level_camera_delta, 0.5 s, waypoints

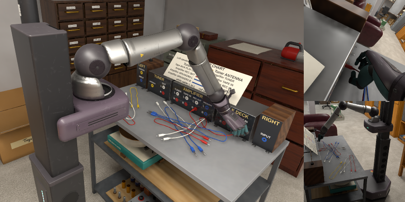R 455 666 988, 20 96 20, 69 0 -73, 10, tips 17 30 106, 17 66 107, 6 44 73, -10 41 64, -22 39 59. Base. Camera 697, 3 46 89, 100 -6 0

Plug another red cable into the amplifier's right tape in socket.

R446458481504541499499t500500500i500498500m500500501r500500501l500500500 B500500500
